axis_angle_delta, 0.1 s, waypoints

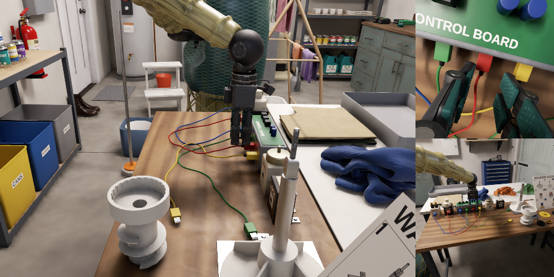R 785 -94 877, 1 0 -100, 99 -13 1, 36. Base. Camera 1578 -277 1242, -90 11 -42, 11 99 2

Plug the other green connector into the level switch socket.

position: 1.5 -1.1 1.1; rotation: 0.01 0.01 -1.00 4.5; gripper: 3.9
base: 0.0 0.0 0.0
